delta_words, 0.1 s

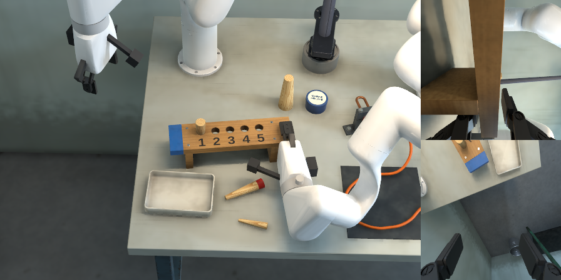R -247 1135 1050, 0 100 0, -38 0 -92, 88. L 178 1363 1050, -10 0 100, 0 -100 0, 36. Camera 1436, 0 80 61, 100 1 0

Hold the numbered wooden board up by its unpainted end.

R right 37 up 3 away 1 cw 4 close 39 L right 0 close 35
